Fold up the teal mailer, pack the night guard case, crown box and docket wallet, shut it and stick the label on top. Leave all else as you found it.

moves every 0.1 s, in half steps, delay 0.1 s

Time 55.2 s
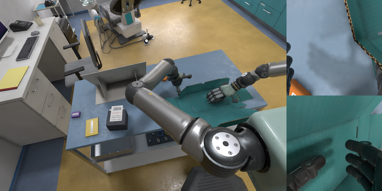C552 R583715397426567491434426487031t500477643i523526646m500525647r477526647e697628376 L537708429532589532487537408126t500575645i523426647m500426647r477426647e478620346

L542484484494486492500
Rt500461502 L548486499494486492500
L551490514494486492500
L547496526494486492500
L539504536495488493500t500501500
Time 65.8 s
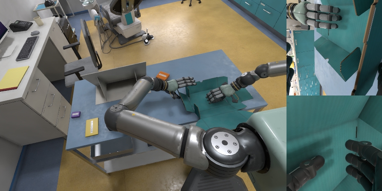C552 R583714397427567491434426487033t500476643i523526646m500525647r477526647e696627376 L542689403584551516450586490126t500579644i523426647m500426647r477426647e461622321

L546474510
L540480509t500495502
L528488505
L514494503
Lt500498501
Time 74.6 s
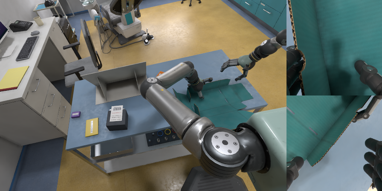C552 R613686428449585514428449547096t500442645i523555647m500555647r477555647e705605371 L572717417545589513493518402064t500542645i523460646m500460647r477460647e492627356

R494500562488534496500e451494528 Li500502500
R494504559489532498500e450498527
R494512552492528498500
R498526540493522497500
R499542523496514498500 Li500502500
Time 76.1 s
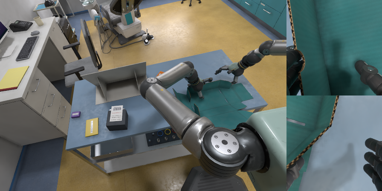C552 R613710437458589520454461580095t500443645i523555647m500555647r477555647e696618377 L572717417545588513493519402065t500542645i523460646m500460647r477460647e492627356

R466500460492514506500
R456494472492514506500 Li500502501
R449492486490514507500t500499499e473500514 Lt500507501
R445492501492514506500 Li500502500
R446494517493512505500 Li500503500
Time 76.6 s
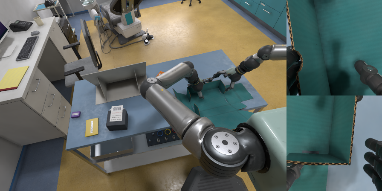C552 R605710428456588519466464587095t500443646i523555647m500555647r477555647e695620378 L572717416545588513493518402064t500542645i523459647m500460647r477460647e492627356

R452498525495508503500
R459498533497504502500 Li500504500
R466500533 Lt500506502i500505499
R480502523
R492502510t500502500
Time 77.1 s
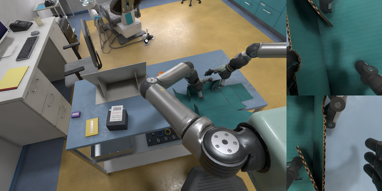C552 R591709434454587518474468591097t500441644i523555647m500555647r477555647e683621383 L572717417545588514493519402065t500542644i523458647m500460647r477460647e492627356

hold
Li500505499
Li500506499
Rt500502501
Li500506500
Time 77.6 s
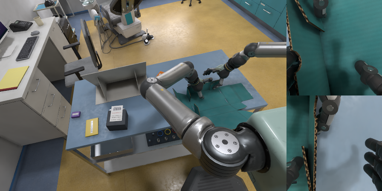C552 R590709435454587518474468591096t500442644i523555647m500555647r477555647e682621383 L572717417545588513493518402064t500542644i523458646m500460647r477460647e492627356

Li500506500
hold
R501502502 Lt500506503
Li500507500
hold
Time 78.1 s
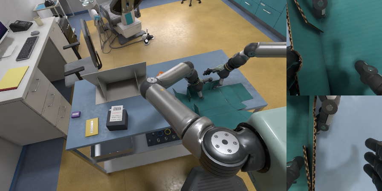C552 R590709436454587518474468591095t500443645i523555647m500555647r477555647e682621383 L572717417545588513493518402064t500542644i523459646m500460647r477460647e492627356

hold
R502498499 Lt500506502
R509482492500502500500
R518464480498502501500t500501500
R526452478498500501500e533468492 Lt500505501
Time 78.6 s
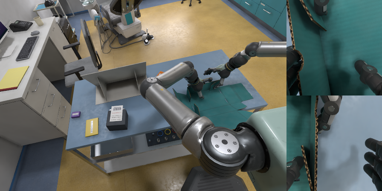C552 R592706434454587518475468591095t500443645i523555647m500555647r477555647e683621383 L572716417545588513493518402064t500542645i523460647m500460647r477460647e492627356

R530448477500496500500
R535448474503494501500 Li500506499
R540456466504494502500t500499500
R546472450506496505500
R552486431508496512500
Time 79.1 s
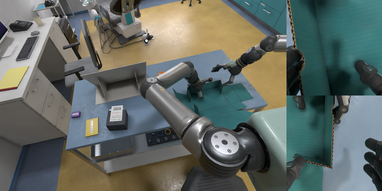C552 R601693426452586519472465589095t500443645i523555647m500555647r477555647e696613377 L572717417545588513493518402064t500542645i523460647m500460647r477460647e492627356

R557500417510496518500
R558508412509496520500e603524410
R560510411509496520500e597516400 Li500504500
R559510409512496521500
R556510411512498521500
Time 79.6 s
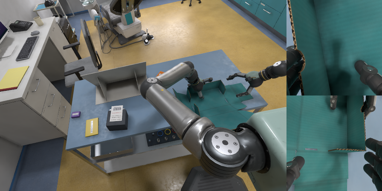C552 R617694402439575525476452584095t500443645i523555647m500555647r477555647e723618355 L572717416545588513493518402064t500541645i523460647m500460647r477460647e492627356

R555514417509498520500
R544524434507496514500
R532536454505498511500e521498445
R515550480503498508500e504504485 Li500504499
R503558505
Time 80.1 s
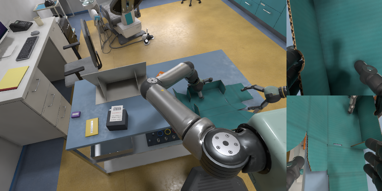C552 R628699385429563530482442580095t500443645i523555647m500555647r477555647e738621328 L572717416545588514493519402064t500541645i523460647m500460647r477460647e492627356

R496552519
R492534534
R490516546 Lt500506501
R487504552
R488498557499500498500
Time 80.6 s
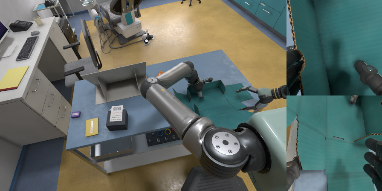C552 R627709393427562529482442579095t500443645i523555647m500555647r477555647e734625336 L572717416545589513493518402064t500541644i523460646m500460647r477460647e492627356

R486496558 Lt500506502i500503500
R482488551498500497500
R474478544496500498500
R465472531495500496500
R456470518497500495500t500502500
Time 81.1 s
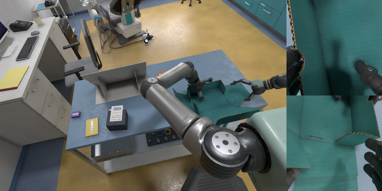C552 R622706406428564527481444581097t500441645i523555647m500555647r477555647e729625346 L572717416545589513493518402064t500541644i523460646m500460647r477460647e492627356

R451472502497498495500e476490536
R447478490495498496500e474488537 Li500503501
R448488480
R448498473496500498500
R453510469495500496500t500501500 Li500503500
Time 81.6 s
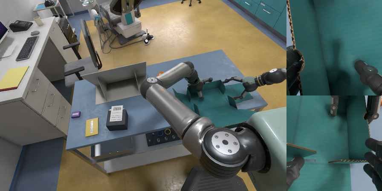C552 R610701405430567525478447582095t500443645i523555647m500555647r477555647e723623355 L572717416545588513493518402064t500541644i523459647m500460647r477460647e492627356

R458518470 Lt500506503
R464526472499498498500
R472530473
R483524482 Li500503499
R493512493t500499500
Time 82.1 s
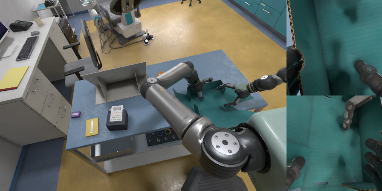C552 R599707397432569522476450583093t500445645i523555647m500555647r477555647e716628362 L572716416545588513493518402064t500541645i523459647m500460647r477460647e492627356

R499506498
Rt500497500 Lt500507501
hold
hold
Rt500496500
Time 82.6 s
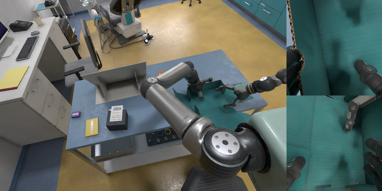C552 R598707396432569522476450583094t500445645i523555647m500555647r477555647e716629362 L572717416545589513493518402064t500541645i523459647m500460647r477460647e492627356

hold
R501496502t500494499i500503500m500502500r500502500
R505478507t500490499i500506500m500506500r500506500
R508458512t500486498i500509500m500509500r500509500e506472498
R512448514t500484498i500511500m500511500r500511500
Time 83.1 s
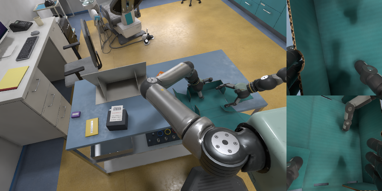C552 R599704397432569522476450583103t500438645i523559647m500559647r477559647e716628362 L572717416545588513493518402064t500541645i523460647m500460647r477460647e492627356

R513444515t500482497i500511500m500511500r500511500
R516444516t500490500i500509500m500509500r500509500
R520442518499502503500t500497502i500506500m500506500r500506500
R522448519498502504500t500502502
R525464519496502508500
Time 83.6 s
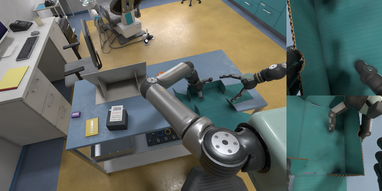C552 R604689401431569523478449583126t500422644i523574647m500573647r477573647e721620358 L572717416545588513493518402064t500541645i523460647m500460647r477460647e492627356

R531482520492502513500
R534504518487504516500
R535522520481504522500
R537536519479504526500
R538542517478506527500
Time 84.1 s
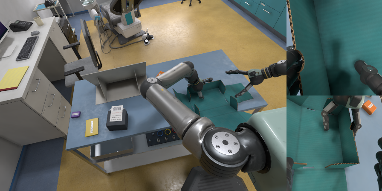C552 R612688406422560517487457589126t500424645i523574647m500574647r477574647e726620351 L572717416545588513493518402064t500541645i523460647m500460647r477460647e492627356

R537540516478506527500e505520489
R538540517478506527500
R536542514479506526500
R531552506481506522500
R519562496485504517500
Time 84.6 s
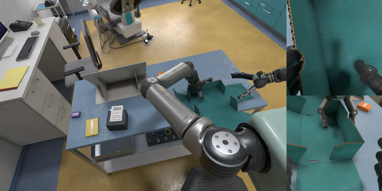C552 R623699410410541511501475597126t500424645i523574647m500574647r477574647e728627347 L572717416545589513493518402064t500541645i523460647m500460647r477460647e492627356

R504576481492502510500
R494576473
R493546483
R498512497
hold
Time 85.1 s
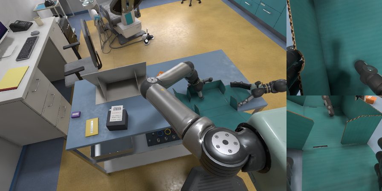C552 R623714406407536511504480598126t500424645i523574647m500574647r477574647e725637348 L572717417545589513493518402064t500542645i523460646m500460647r477460647e492627356

Li500502500
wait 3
R498500501
hold
hold
Ri500501500m500501500r500501500
Rt500494497i500506497m500507497r500506497
Rt500484490i500516491m500516491r500516491
Rt500477483i500523485m500523485r500524485 Li500503500
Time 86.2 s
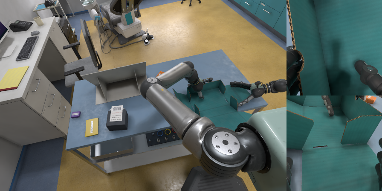C552 R623714406407536511504480598126t500422644i523577646m500577646r477577646e725637348 L572717416545589513493518402064t500542645i523459647m500460647r477460647e492627356

Rt500478482i500523484m500523484r500523484
hold
Ri500508494
Rt500495496
hold
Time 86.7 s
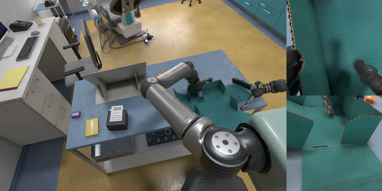C552 R623714406407536511504480598126t500399626i523602629m500602629r477602629e725637348 L572717416545589513493518402064t500542645i523459647m500460647r477460647e492627356

R495504493
R482516474496500501500
R470524460493502500500e493510505
R460516469494502499500
R457504486497502499500
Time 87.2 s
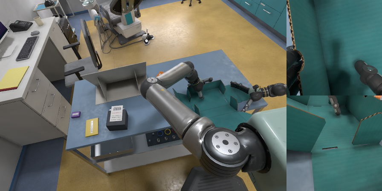C552 R619718400407536510504483598126t500398625i523603628m500602629r477602629e724638348 L572717416545589513493518402064t500542645i523459647m500460647r477460647e492627356

R457498498496502501500
R463494506490500500500 Lt500506501
R472490524483498500500
R480486538478496500500
R484488545480494499500
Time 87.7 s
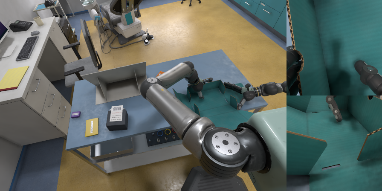C552 R609716402407537506504493600126t500397625i523603629m500602629r477602629e720640353 L572717416545588513493518402064t500541644i523459647m500460647r477460647e492627356

R483490546486492500500 Lt500506502
R480496542492490498500
R479498536497486499500
R476500521500478500500t500501501
R475502510502476499500
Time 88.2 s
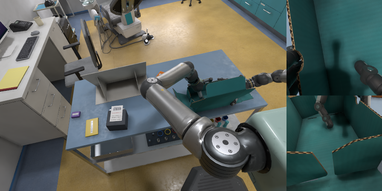C552 R605715411407537494495503600126t500397624i523603629m500602629r477602629e710641363 L572717416545588514493519402064t500541644i523459647m500460647r477460647e492627356

R485502503502486499500
hold
hold
R498502501i500499501m500499501r500499501
Ri500495503m500495503r500495503 Lt500507503
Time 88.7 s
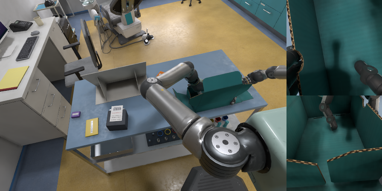C552 R602715412409537483483503599126t500397624i523603629m500602629r477602629e704640368 L572717416545588514493519402064t500541644i523459647m500460647r477460647e492627356

R498502501i500491505m500491505r500491505
Ri500489507m500489507r500489507
Ri500489507m500489507r500489507 Li500504499
Ri500488508m500488508r500488508
Ri500490507m500490507r500489508
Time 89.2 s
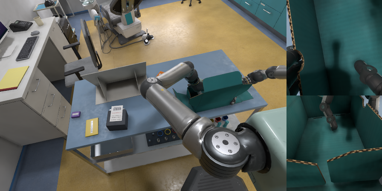C552 R602715412409537483483503599126t500397624i523592635m500592635r477591636e704640368 L572716416545589513493518402064t500541645i523459647m500460647r477460647e492627356

Ri500490507m500489507r500489508
Rt500502501i500500499m500499500r500499500
Rt500505504i500500499m500501499r500502498 Lt500507501i500503500
Rt500508506i500500499m500500499r500501498
Rt500508507i500496502m500498501r500497501
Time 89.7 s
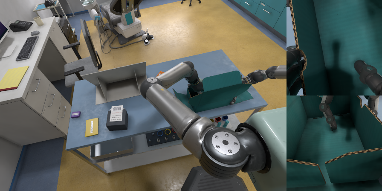C552 R602714412409537484483502599126t500398625i523584640m500582641r477583641e704640368 L572716416545589513493518402064t500541645i523460646m500460647r477460647e492627356

Li500502500
Rt500507506m500498501
R499502498t500508506m500498501r500497502
Li500501501
Ri500497502m500498501
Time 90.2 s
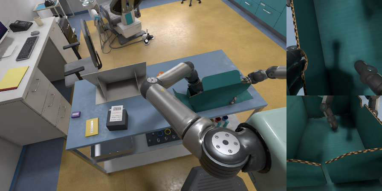C552 R603714412409537483483503599126t500401628i523581642m500579643r477580643e704640368 L572717416545589513493519402064t500541645i523461646m500460647r477460647e492627356

R499504498i500496502r500497501
Rm500498501
Rt500506505m500498501 Lt500508502i500499500
R499504498r500499500e498496504
Rm500498501
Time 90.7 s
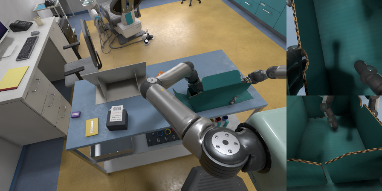C552 R603714412409537483483502599126t500402628i523580642m500578643r477579643e705640368 L572717416545588513493519402064t500541645i523461647m500460647r477460647e492627356

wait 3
Rm500497501
hold
hold
L499522496t500501501i500503500m500502500r500502500
Rt500507506i500496503m500496503r500497502 L499508496t500496501i500506500m500506500r500506500
L499490498t500492500i500509500m500509500r500509500
L499470503t500489500i500500499m500511500r500511500
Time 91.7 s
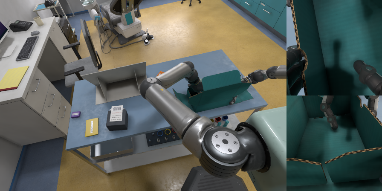C552 R603714412409537483483502598126t500401628i523580643m500577644r477578644e705639368 L572716416544589514492519402059t500540645i523461647m500463647r477463647e492627356

Rr500499501 L491444508t500494499i500503499m500501500r500502500
L481428511t500484495i500509498m500506498r500506498
L469418514t500468487i500522495m500517495r500517495e485452496
L459412514t500467486i500523495m500520495r500520495
L455420509503506501500t500507503i500497501m500498501r500499501
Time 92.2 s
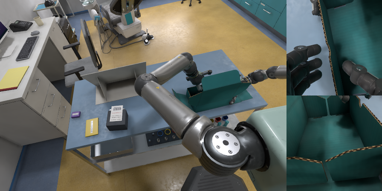C552 R603714412409537483483503599126t500402629i523580643m500578645r477578644e705639368 L567699420544588517493522403021t500516640i523476644m500477644r477478644e488619354

L453434503504512499500i500492503m500492503r500492503
R499504496 L453448495506520498500t500519509i500494504m500493504r500493504
L454462485509528499500t500512503i500498501m500496501r500495501
L455472480512532499500t500505501
Rt500506504m500495501 L454478478512532499500i500499500r500498500e479480476
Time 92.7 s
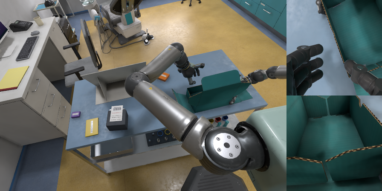C552 R603714412409537483483503599126t500402629i523580643m500578645r477578644e705639368 L555684419548587514476529407034t500526644i523474647m500474646r477475647e480610348

L454482478513532498500m500499500
L451486478513534498500
L449492474516532499500
Rt500508506i500494503m500495503r500497502 L449498474518530498500
L448504473518530498500
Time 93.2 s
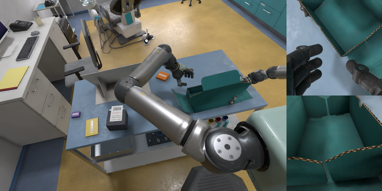C552 R603714412409537484483503599126t500402629i523580643m500576644r477578644e705639368 L542680412553584511451541423037t500528644i523473647m500473646r477473647e472607339

L445508472521530498500
L445510472521530498500
Ri500494502m500493503r500498501 L445510469519530496500e474500462
L444512471521528495500e479500461
L441518470520528494500
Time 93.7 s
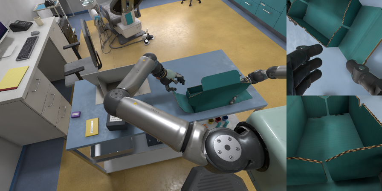C552 R603714412409537484484503599126t500402629i523579644m500576645r477578645e705639368 L527683405559580511434556450037t500528644i523473647m500473646r477473647e463608327

L435524469520528491500
L430532468521528488500
L427536467520526486500
Ri500497502m500492503 L430538468518524488500
L458522480512514492500
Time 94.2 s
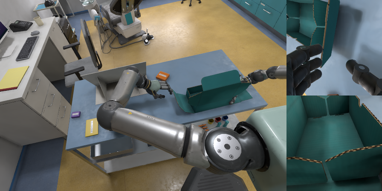C552 R603714412409537484484502599126t500402629i523578644m500576645r477578645e705639368 L508690397569571510431570479037t500528644i523473647m500473646r477473647e458611317

L487508492
hold
L503498498
hold
hold
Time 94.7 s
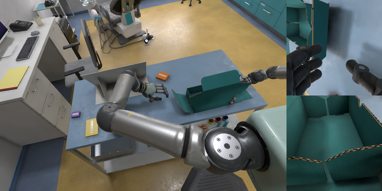C552 R602714412409537484484502599126t500402629i523580644m500576645r477578645e705639368 L505693395571569510432572484037t500528644i523473647m500473646r477473647e458613315

L501498497
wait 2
L508528497503500493500
L512558497505498487500
L516564499507496486500
L524552500505498487500
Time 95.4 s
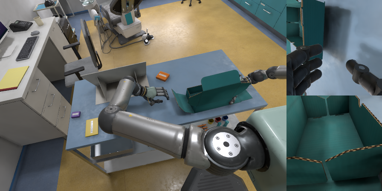C552 R603714412409537484484502599126t500402629i523580644m500576645r477578645e705639368 L506700395575565512437576486037t500528644i523473647m500473646r477473647e458616316

L536530502504498492500
L546510507502498496500
L549500508502498496500e505502511
L549496508502500496500e506504513
L549492508503500493500e505512511
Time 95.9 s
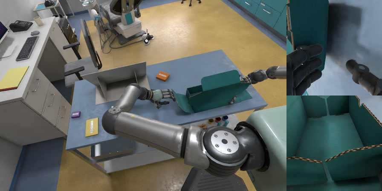C552 R602714412409537484484502599126t500402629i523580644m500576645r477578645e705639368 L517706397579559514442581487037t500528644i523473647m500473646r477473647e459622317

L551492507503498491500
L546490507504498492500
L546490507504500492500
L547494509502500492500
L550496509503498491500
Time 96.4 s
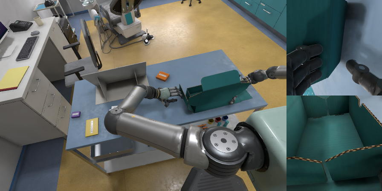C552 R602714412409537484484502599126t500402629i523580644m500576645r477578645e705639368 L530704400584553516449585489037t500528644i523473647m500473646r477473647e460625319

L549498508502498492500
L548500506503500493500
Ri500494502r500499500 L549500508
L549500508
R501504494 L549500508497500507500
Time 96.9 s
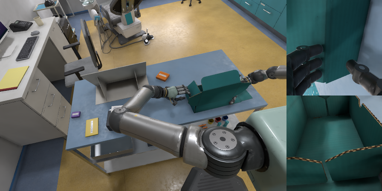C552 R603714412409537484484502599126t500402629i523579644m500576645r477577645e705639368 L542703402586547518454588490037t500528644i523475646m500473646r477474646e462630322

L548504506494500516500
L535504505494502526500i500499501e519474543
L521502503489504534500
L518504502486504536500t500501501
L517506500486504536500
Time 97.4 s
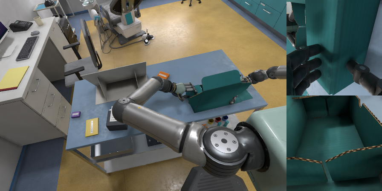C552 R603714412409537484484502599126t500402629i523578644m500576645r477578645e705639368 L550704404577562513440579486038t500528644i523472647m500473646r477472647e466625330

L517506500486504536500
L517508500486504536500i500501500m500501501
L517508500486504536500r500502500
L516510499485504535500
L514512500485504535500t500498501m500501500r500503500
